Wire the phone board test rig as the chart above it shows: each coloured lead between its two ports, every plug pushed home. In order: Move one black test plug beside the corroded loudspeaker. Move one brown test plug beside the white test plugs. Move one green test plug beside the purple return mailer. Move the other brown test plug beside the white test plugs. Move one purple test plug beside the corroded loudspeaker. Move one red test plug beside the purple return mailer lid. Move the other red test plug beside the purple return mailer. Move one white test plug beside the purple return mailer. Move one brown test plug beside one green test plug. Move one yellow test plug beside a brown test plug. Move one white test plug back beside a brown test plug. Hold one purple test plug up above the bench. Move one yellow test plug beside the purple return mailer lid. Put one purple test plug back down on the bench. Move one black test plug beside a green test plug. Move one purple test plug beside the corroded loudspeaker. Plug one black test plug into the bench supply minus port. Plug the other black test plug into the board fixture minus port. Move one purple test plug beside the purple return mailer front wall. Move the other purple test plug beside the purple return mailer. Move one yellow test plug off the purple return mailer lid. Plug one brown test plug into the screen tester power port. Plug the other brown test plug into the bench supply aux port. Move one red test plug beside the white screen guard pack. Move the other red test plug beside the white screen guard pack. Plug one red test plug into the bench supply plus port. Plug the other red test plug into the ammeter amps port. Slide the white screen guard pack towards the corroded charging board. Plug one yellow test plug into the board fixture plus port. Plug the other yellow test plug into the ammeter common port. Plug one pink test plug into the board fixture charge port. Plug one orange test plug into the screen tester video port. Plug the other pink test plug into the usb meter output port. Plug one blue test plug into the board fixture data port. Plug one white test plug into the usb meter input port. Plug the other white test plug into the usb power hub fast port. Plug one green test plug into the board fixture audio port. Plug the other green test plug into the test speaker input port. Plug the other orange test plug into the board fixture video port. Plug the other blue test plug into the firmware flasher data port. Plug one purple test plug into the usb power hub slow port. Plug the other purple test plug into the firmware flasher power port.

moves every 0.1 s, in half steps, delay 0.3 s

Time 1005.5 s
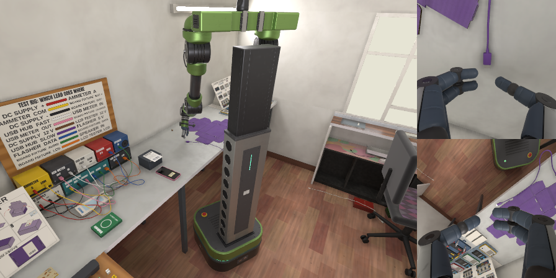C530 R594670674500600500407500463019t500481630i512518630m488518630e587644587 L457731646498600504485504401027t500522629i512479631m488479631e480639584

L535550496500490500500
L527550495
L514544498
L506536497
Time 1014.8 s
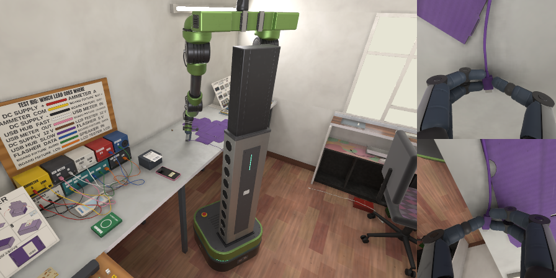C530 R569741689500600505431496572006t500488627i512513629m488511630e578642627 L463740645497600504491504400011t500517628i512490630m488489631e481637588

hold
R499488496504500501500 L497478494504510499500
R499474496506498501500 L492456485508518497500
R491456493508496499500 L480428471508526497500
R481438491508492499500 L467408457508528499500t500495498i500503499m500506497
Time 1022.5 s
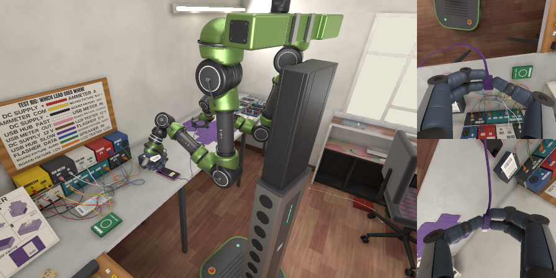C530 R481668568444576531418450474006t500488627i512512629m488511631e575644514 L440667457500600500428500431010t500517628i512491630m488489631e521644425

B545551524
B546553524
B546554524
B545554524
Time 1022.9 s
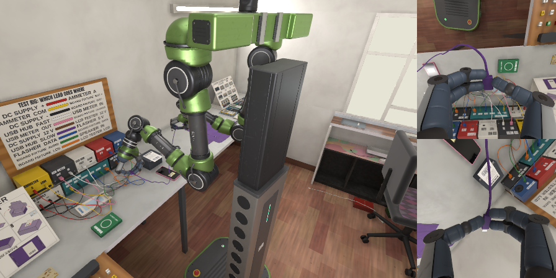C530 R448668561442577528419450469006t500488627i512512629m488511631e547644514 L414668449500600500432500426010t500517628i512491630m488489631e498644421

B544552524
B542548522
B539544520
B535540518
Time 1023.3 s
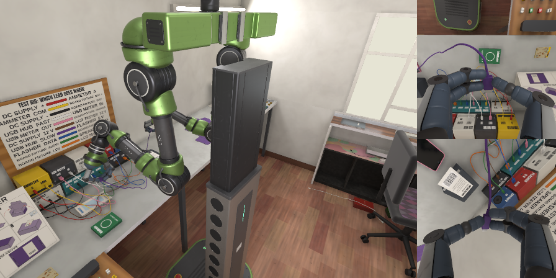C530 R410668551440577524422450463006t500488627i512512629m488511631e514644511 L384668436500600500438500422010t500517628i512491630m488489631e471644415

B531535516
B525529513
B519522510
B513514507
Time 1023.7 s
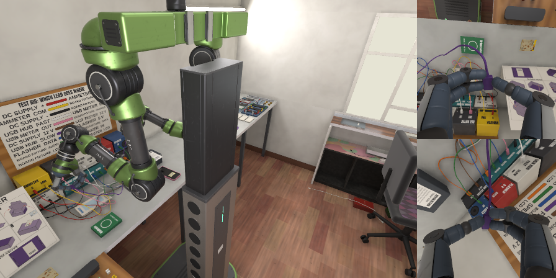C530 R381668540439577520424450458006t500488627i512512629m488511631e485644506 L361668424500600500442500418010t500517628i512491630m488489631e448644408

B507507503
hold
hold
hold
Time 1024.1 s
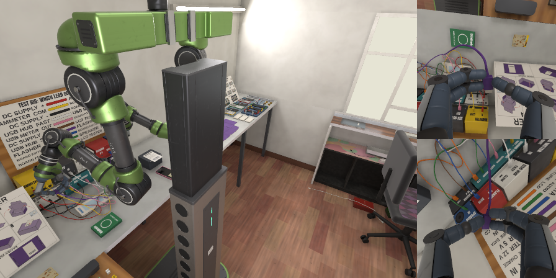C530 R367668535439577519425451456006t500488627i512512629m488511631e471644503 L351668418500600501445501417010t500517628i512491630m488489631e437644403

hold
hold
hold
hold
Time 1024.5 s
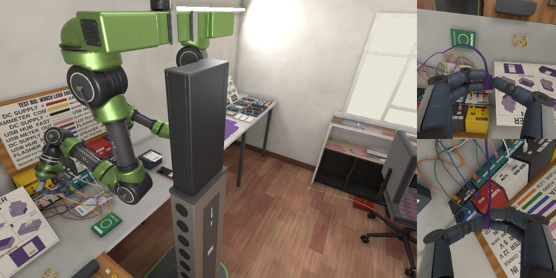C530 R369668535438576519425450456006t500488627i512512629m488511631e470644503 L352667419500600500445500417010t500517628i512491630m488489631e436644403

hold
hold
hold
hold
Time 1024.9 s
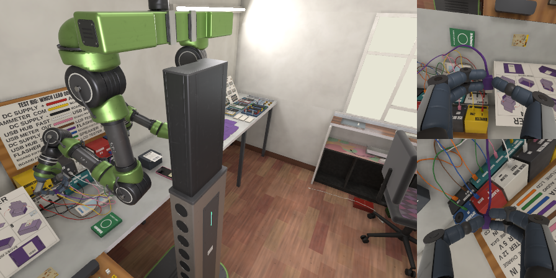C530 R367668535439577519425450456006t500488627i512512629m488511631e469644503 L351668418500600500445500417010t500517628i512491630m488489631e436644404

hold
hold
R502500500 L502500500
R504510501e500510500 L504510501e500510500
